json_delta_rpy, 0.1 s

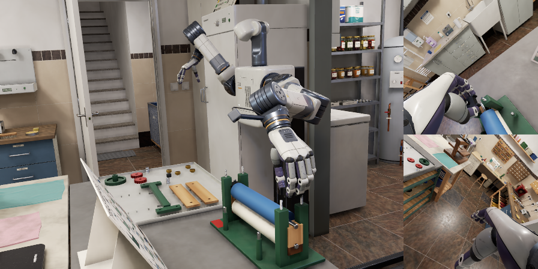R 193 -595 380, 0 0 -100, 100 0 0, 96, tips 15 -12 123, 21 106 124, 4 106 125, -13 107 122, -28 104 102. L 464 824 200, 0 0 -100, -3 -100 0, 24, tips 15 -27 124, 21 -65 126, 4 -66 125, -12 -64 121, -27 -62 110. Base. Camera 914 1488 501, -34 -92 -20, -93 36 -6

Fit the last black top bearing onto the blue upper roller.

{"left": {"position": {"x": 0.1, "y": 0.7, "z": -1.6}, "rotation": {"roll": -0.2, "pitch": 0.2, "yaw": 0.3}, "grip": 0.09}}
